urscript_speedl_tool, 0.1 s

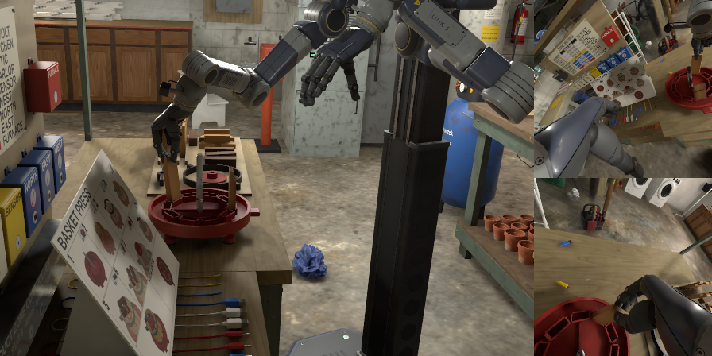R -224 453 1391, 12 98 -16, -84 19 51, 5, tips 16 36 125, 24 56 126, 7 56 125, -10 43 56, -22 42 51. L 135 237 1151, 0 100 0, 90 0 43, 96, tips 15 12 123, 21 -106 124, 4 -106 125, -13 -107 122, -28 -104 102. Base. Camera 621, 1 34 94, 100 -4 0

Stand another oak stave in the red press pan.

speedl(in_tool([0.006, -0.017, 0.014, -0.22, -0.10, 0.01]), a=5) # right
rq_move(255) # right
set_thumb([0.000, 0.000, 0.000]) # right
set_index([0.000, 0.000, 0.000]) # right
set_middle([0.000, 0.000, 0.000]) # right
set_ring([0.000, 0.000, 0.000]) # right
set_little([0.000, 0.000, 0.000]) # right
speedl(in_tool([0.000, 0.000, 0.000, 0.00, 0.00, 0.00]), a=5) # left
rq_move(0) # left
set_thumb([0.000, 0.000, 0.000]) # left
set_index([0.000, 0.000, 0.000]) # left
set_middle([0.000, 0.000, 0.000]) # left
set_ring([0.000, 0.000, 0.000]) # left
set_little([0.000, 0.000, 0.000]) # left
set_base([0.000, 0.000, 0.00])
